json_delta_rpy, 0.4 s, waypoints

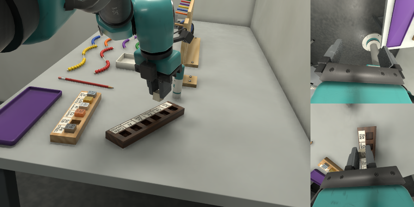R 842 -66 76, 30 -3 -95, -10 -99 -1, 19. L 644 391 202, 0 0 -100, 0 -100 0, 94. Camera 218 -356 384, 80 39 -45, 47 -88 8

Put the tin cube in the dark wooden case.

{"right": {"position": {"x": 32.3, "y": -27.2, "z": -16.9}, "rotation": {"roll": -0.3, "pitch": -0.4, "yaw": -5.3}, "grip": 0.00}}
